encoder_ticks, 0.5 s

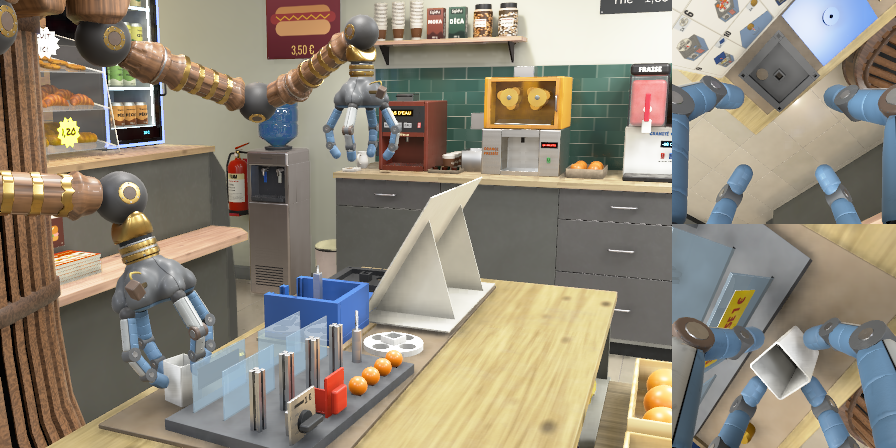R joints 95 66 -124 130 33 -72 -99, 485 -401 64, 33 -7 -94, -79 53 -32, 60, tips 0 -40 179, 39 0 179, 0 39 179, -39 0 179. L joints 51 68 -67 101 71 -115 117, 691 324 342, 0 0 -100, -24 -97 0, 109, tips 0 65 179, 64 0 179, 0 -64 179, -64 0 179. Torso joints 515. Base. Camera 890 -1460 493, -14 97 -18, 99 14 -1
3134,2802,639,3527,2418,1230,922,60,0,-40,179,39,0,179,0,39,179,-39,0,179,2627,2821,1291,3195,2852,735,3376,109,0,65,179,64,0,179,0,-64,179,-64,0,179,515,0,0,2048

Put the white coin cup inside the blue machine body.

3138,2796,639,3525,2415,1228,916,45,0,-30,179,29,0,179,0,29,179,-29,0,179,2627,2821,1291,3196,2852,735,3376,110,0,65,179,64,0,178,0,-64,178,-64,0,178,516,0,0,2048
